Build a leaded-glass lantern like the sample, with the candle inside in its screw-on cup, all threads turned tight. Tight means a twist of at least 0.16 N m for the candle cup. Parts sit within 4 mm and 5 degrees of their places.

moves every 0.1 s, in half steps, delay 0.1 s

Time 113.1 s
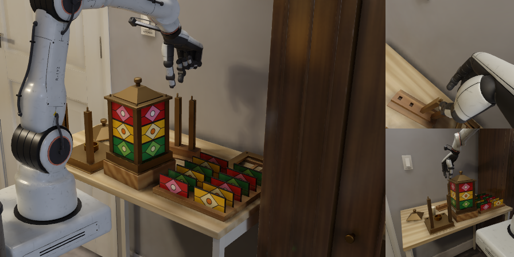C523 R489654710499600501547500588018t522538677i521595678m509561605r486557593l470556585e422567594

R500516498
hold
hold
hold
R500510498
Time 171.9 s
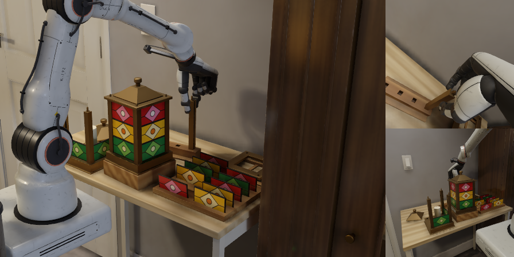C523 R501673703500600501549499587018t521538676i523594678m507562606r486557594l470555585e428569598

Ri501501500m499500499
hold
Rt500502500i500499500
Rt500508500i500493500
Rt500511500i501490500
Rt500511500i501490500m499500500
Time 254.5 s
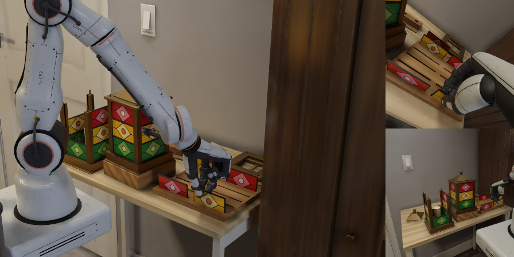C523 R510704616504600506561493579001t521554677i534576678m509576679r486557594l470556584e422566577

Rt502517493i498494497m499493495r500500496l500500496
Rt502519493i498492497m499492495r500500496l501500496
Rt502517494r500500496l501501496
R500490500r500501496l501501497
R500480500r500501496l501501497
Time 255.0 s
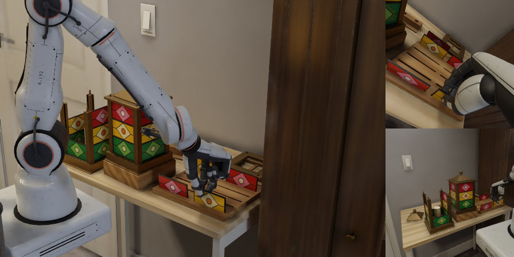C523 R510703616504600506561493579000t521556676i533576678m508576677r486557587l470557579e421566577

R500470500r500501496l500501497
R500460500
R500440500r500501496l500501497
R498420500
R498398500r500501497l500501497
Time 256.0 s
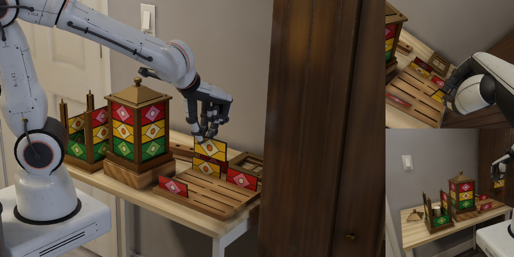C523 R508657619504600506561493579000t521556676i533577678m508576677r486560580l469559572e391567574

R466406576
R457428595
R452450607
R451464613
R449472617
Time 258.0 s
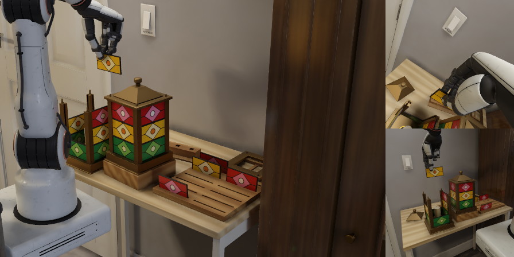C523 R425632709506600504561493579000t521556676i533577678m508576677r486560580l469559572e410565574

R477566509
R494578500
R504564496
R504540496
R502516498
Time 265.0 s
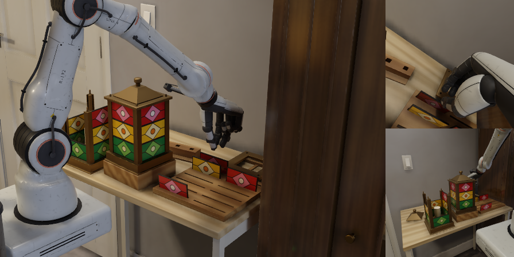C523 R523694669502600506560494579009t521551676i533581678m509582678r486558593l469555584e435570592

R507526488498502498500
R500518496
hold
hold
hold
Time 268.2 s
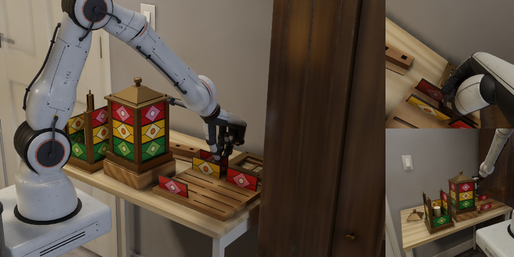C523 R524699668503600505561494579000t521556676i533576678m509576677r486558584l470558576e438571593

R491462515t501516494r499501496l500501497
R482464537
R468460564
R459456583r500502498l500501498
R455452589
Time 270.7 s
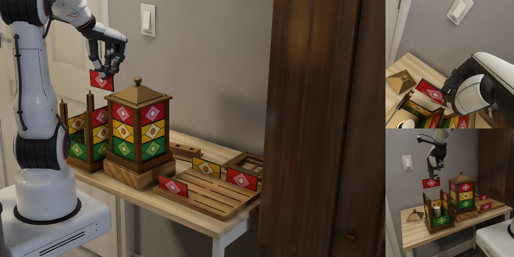C523 R431648703505600505561494579000t521556676i533576678m509576677r486561579l469560572e410565569

Rt500516494i498491496m499493497
hold
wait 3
R502498498
hold
R502500496
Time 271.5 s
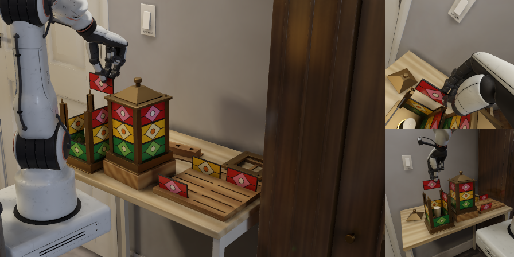C523 R431649703504600505561494579000t521556676i533576677m508576678r486561579l469560572e410565569

hold
R502498498
R502500498
R500510498502502498500
R500522498
R500528498502502500500
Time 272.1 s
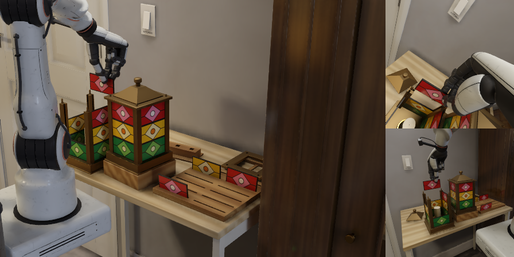C523 R431651703505600505561493579000t521556676i533576677m508576678r486561579l469560572e410565569

R502526498
R502516498
hold
hold
hold
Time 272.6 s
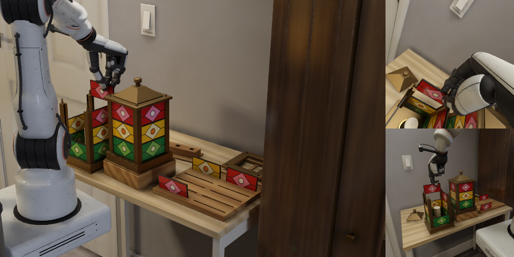C523 R432655703505600506562492578000t521556676i533576677m508576678r486561579l469560572e410565570

R500512498
R500528498
R502546498
R502554498
R502546498
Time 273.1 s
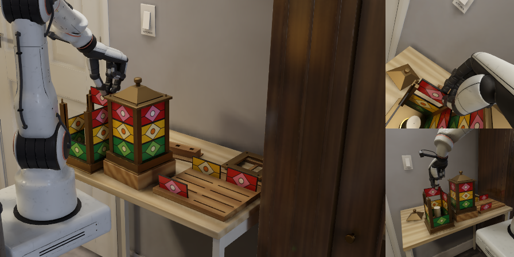C523 R432664703505600505562493578000t521556676i533576677m508576678r486561579l469560572e410565573

R502530496500500502500
R502512496
R500502498500500500500
hold
hold
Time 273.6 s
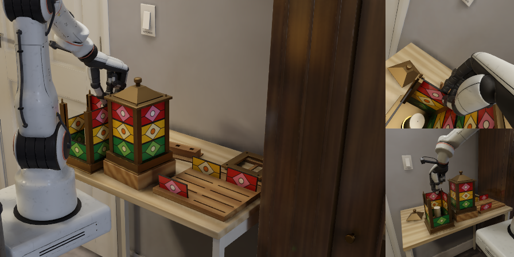C523 R432669703505600505562493578000t521556676i533576677m508576678r486561579l469560572e410565575

Rt500512496i499494497m500494497
Rt500504499i500498499m500498499
Rt500499500i500501500m500501500
R502496498t500499500i500501500m500501500
R502488498t500498500i500502500m500502500
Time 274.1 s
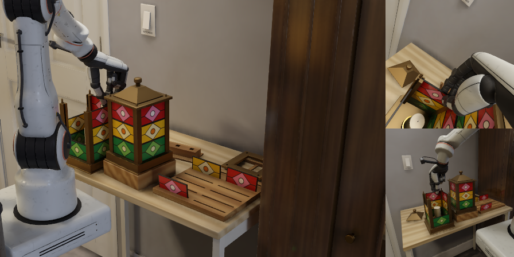C523 R432669703505600505562493578003t521554676i533578678m509578678r486561579l469560572e410565575

R502478498m500502500
R500464496
R500450498i500502500m500503500r500499502l501498503
R502428498t501499500i500502500r500499505l500498505
R508414498i500502501r500495507l501497508
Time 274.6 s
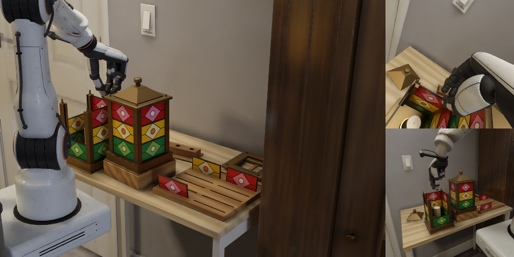C523 R432657703505600506562493578007t521553676i533580677m509581678r486560582l469558574e410565570

R528426494t501499501i500502501r500498508l500499506
R554452491t500499501l500500504
R587478489r500501505l500500502
R611492485r500500503l501500502
R623498483r500500503l501500502
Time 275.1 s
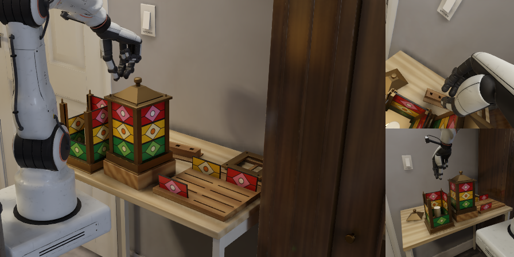C523 R449646701504600505561494579010t521551677i533582678m509582678r486557591l469557582e408565568

R627500481r500500502l501500502
R629504478l500499502
R629510472
R624520465l500499501
R620528457
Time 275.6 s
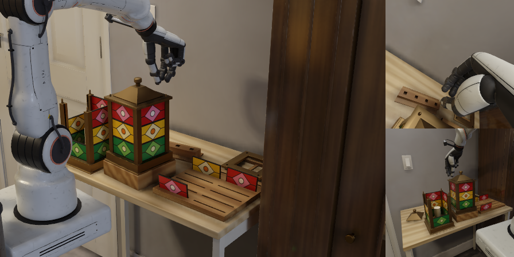C523 R483648695503600505561494579010t521551677i533582678m509582678r486557593l469556584e410565576

R611540447
R605550440500500498500
R592562432
R582570427
R570576422
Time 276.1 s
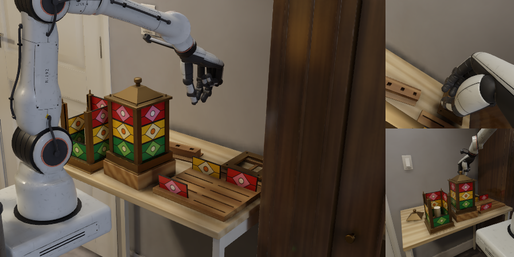C523 R509662679502600506561494579010t521551677i533582678m509582678r486557593l469556584e417565583

R563580418
R559582418
R559582418
R557580420
R554576425498500498500
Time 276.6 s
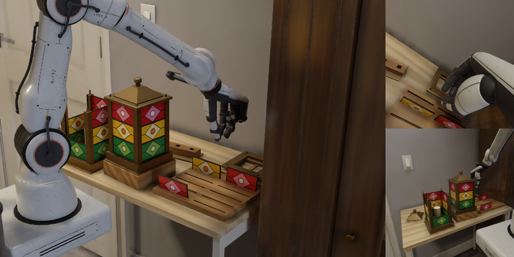C523 R527684658502600506561493579010t521551677i533582678m509582678r486557593l469556584e430568586

R545562439
R533548454
R518536473
R505528490
R498516498
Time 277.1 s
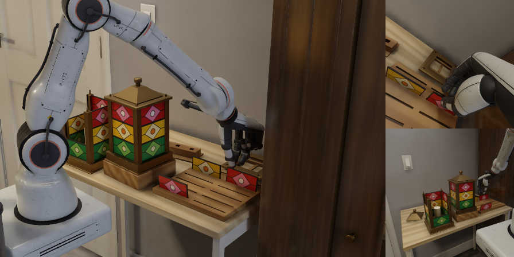C523 R535697647503600506561494579010t521551677i533582678m509582678r486557593l469556584e440571587

hold
hold
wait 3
R498498500
R496498500
hold
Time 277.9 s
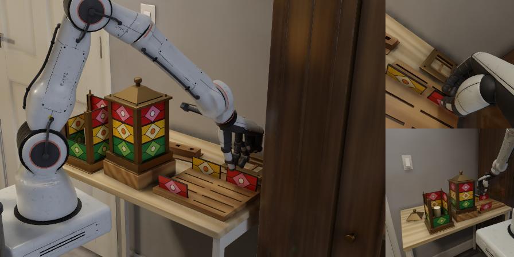C523 R534698647503600506561494579010t521551677i533582678m509582678r486557593l469556584e440571587

hold
hold
R502500504494500504500
R504504508490500509500
R505514510488500509500
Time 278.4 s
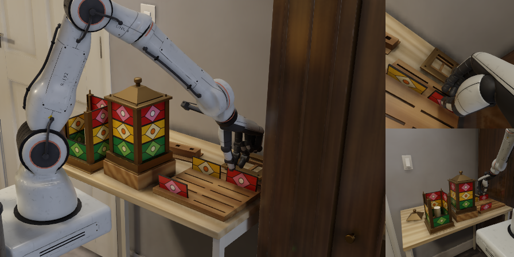C523 R534698648500600502561498579010t521551677i533582678m509582678r486557593l469556584e442572588

R504520506490500507500
R504522502494502502500
R500520500
R498512500500500500500
hold
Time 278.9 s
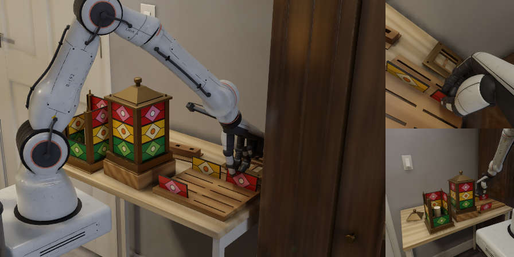C523 R535704649497600497561505579010t521551677i533582678m509582678r486557593l469556584e446574591

hold
hold
R498498498t500506500i500494500m500495500
hold
Rt500506500i500493500m500495500
Rt500502499i500498499m500499499
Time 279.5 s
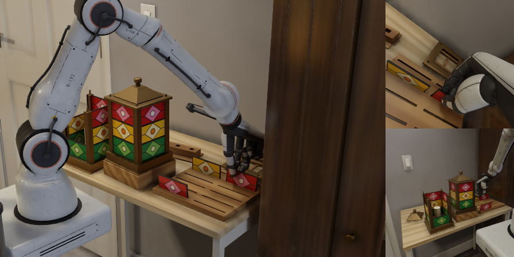C523 R535704649497600497561505579002t521555678i534577679m509578678r486557593l469556584e446574591

Rt501509497i499495498m500497498r500500499l501500499
Rt502516494i498493497m500494497r500500496l501501496
Rt502521492i498490496m499491496
Rt502519493r500500496l501501496
R500488500r500500496l501501497
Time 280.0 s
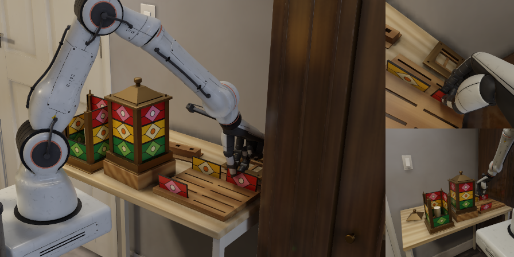C523 R535704649497600497561505579000t521557676i534576678m508577678r486557589l470557580e446574591

R500474500m500492496r500500496l501501497
R490468499500502500500r499501496l500501497
R470472494500506500500r499501496l500501497
R450470495500512500500
R430462498500516500500r500501496l500501497
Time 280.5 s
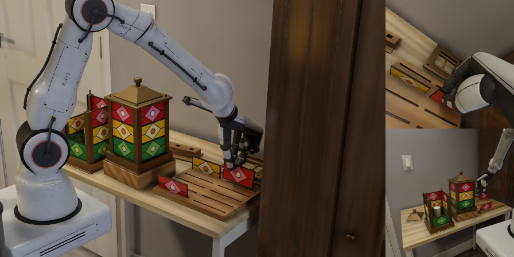C523 R529697648496600497565504576000t521557676i534576678m509577678r486558583l470558575e437570588

R425454516500516500500
R434450542500514500500
R446448563500512500500r500502498l500500499
R452448577500510500500
R455446583500508500500
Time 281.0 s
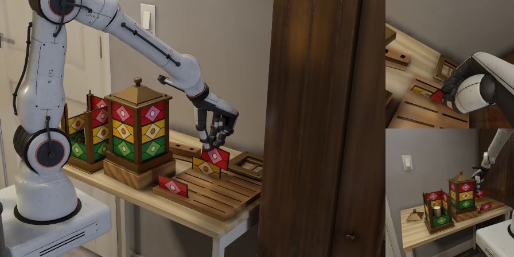C523 R513684660498600498575503567000t521557676i534576678m509577678r486560580l469559573e421566584

R451444585500510500500
R447442585502512498500
R439442586504514498500
R433442588502516500500
R427442588502518498500
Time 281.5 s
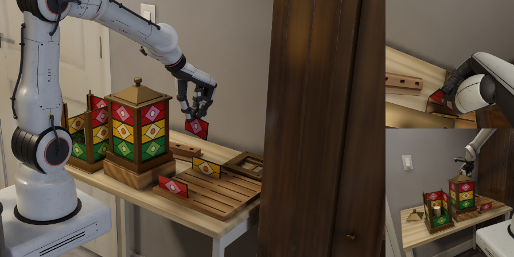C523 R498669684499600499582501557000t521557676i534576678m509577678r486560580l469559573e416566585

R421444585502520498500
R417444581504520498500
R415446581504522498500
R412448577502524498500
R410448575500526500500
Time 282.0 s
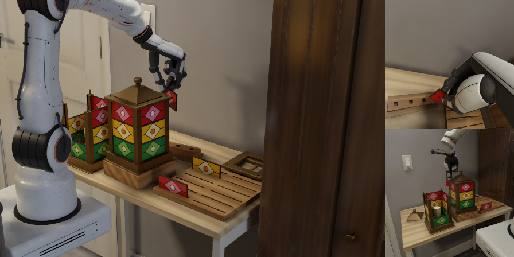C523 R475654707504600501592496538000t521557676i534576678m509577678r486560580l469559573e415566592

R402452568500530500500
R393460558500536498500
R386470539500544498500
R383482519500550500500
R380494497498556500500
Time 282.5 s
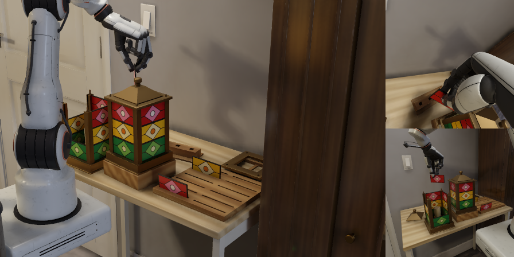C523 R446644720507600500600493501000t521557676i534576678m509577678r486560580l469559573e410572611

R376506475498562500500
R384516463498560502500
R395518460496556502500
R414516465494548504500
R432516472494540504500
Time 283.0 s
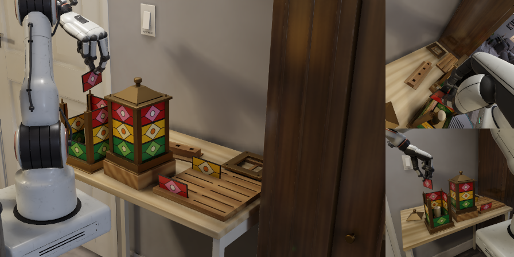C523 R416646712508600497586491450000t521557676i534576678m509577678r486560580l469559573e400580624

R457514479496528504500
R477514487496514504500
R491510490496506504500
hold
hold
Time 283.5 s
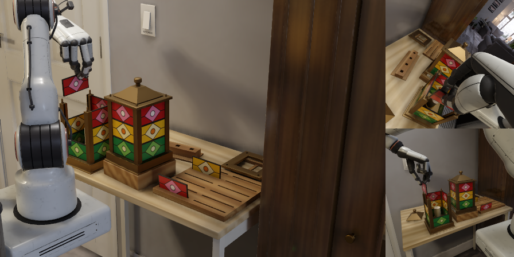C523 R409649709507600495578492438000t521557676i534576678m509577678r486560580l469559573e398582628

hold
hold
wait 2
R504498496
hold
R502498496
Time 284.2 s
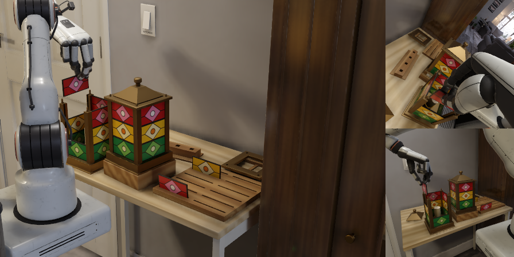C523 R409649709506600494578492438000t521557676i534576678m509577678r486560580l469559573e399582628

hold
hold
R500512496498502500500t503519494r499501500
R500526496498504502500
R500532496
R500526496
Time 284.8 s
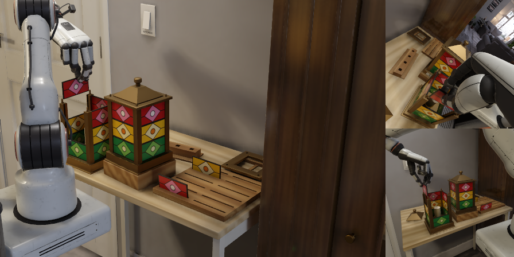C523 R409653709505600493577492437000t522557677i534576678m509577678r485561580l469559573e399583629

R500516498
hold
hold
R502496496
R502500496
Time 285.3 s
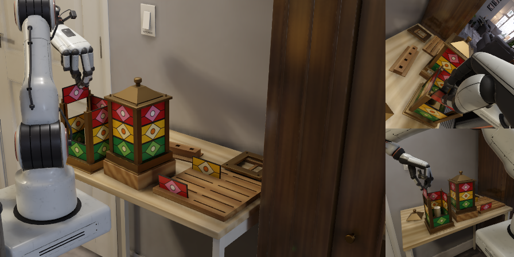C523 R409656709505600493577492437000t522557677i534576678m509577678r485561580l469559573e399583629

R500512498
R500528498
R500544496
R502552496
R502544498500500502500
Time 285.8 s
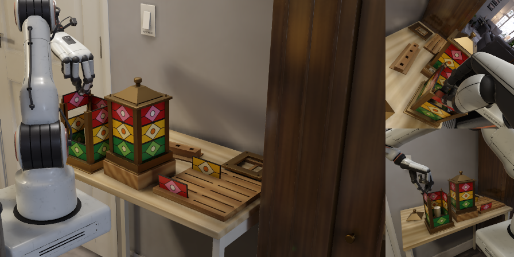C523 R409665709505600493577492437000t522557677i534576678m509577678r485561580l469559573e399584630

R500528498
R500510498
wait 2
Rt502514495i498493497m499493497
Rt501505498i499497499m500498499
Rt500499500i500501500m500501500
Rt500499500i500501500
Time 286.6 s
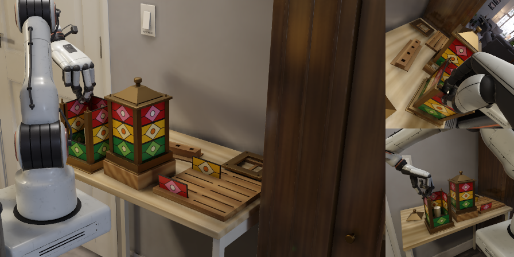C523 R409669709504600493577492437000t521556677i534577678m509578678r485561580l469559573e399585631

R502490496t500499500i500502500m500502500
R500480496t500498500i500502500m500502500
R500464498t500496500i500504500m500504500
R502450498m500502500
R506442498r500499502l501498503
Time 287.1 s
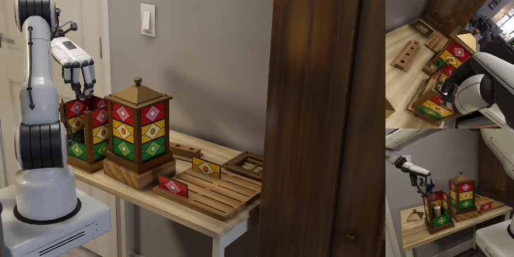C523 R409664709504600493577492437008t521552677i534581678m509582678r485561580l469559573e399583630

R514444499500502500500r500497509l501496505
R536462504500504500500r500499507l501498507
R563482508500506500500r500499504l501499505
R593494511500508500500r500500503l501500503
R613498513500510500500r500500503l501500502
